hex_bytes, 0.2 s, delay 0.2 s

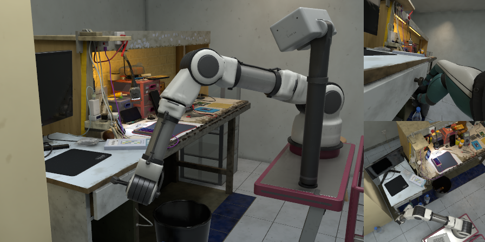R -145 522 1151, -32 76 57, 36 -46 81, 15, tips 15 26 124, 15 67 126, 6 43 74, -10 40 66. Camera 505, 0 24 97, 100 0 0

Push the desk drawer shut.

81280180C800800800D93800800800800800800800800800800800800
